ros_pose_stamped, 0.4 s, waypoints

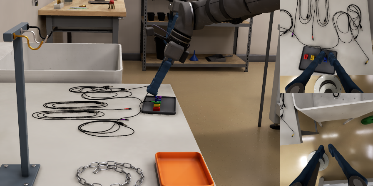R 579 -330 948, 18 0 -98, 1 -100 0, 15. L 693 58 867, 41 -7 -91, -18 -98 -1, 13. Camera 876 1293 1231, -11 -95 -29, -99 11 2
right_pose: {position: {x: 0.5789, y: -0.3300, z: 0.9484}, orientation: {x: -0.996, y: -0.003, z: -0.088, w: 0.001}}
right_gripper: {position: 0.0150}
left_pose: {position: {x: 0.6927, y: 0.0575, z: 0.8669}, orientation: {x: 0.972, y: -0.091, z: 0.214, w: 0.015}}
left_gripper: {position: 0.0130}

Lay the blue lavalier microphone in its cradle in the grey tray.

right_pose: {position: {x: 0.5789, y: -0.3301, z: 0.9484}, orientation: {x: -0.996, y: -0.003, z: -0.088, w: 0.000}}
right_gripper: {position: 0.0154}
left_pose: {position: {x: 0.6882, y: 0.0565, z: 0.8599}, orientation: {x: 0.885, y: -0.106, z: 0.450, w: 0.055}}
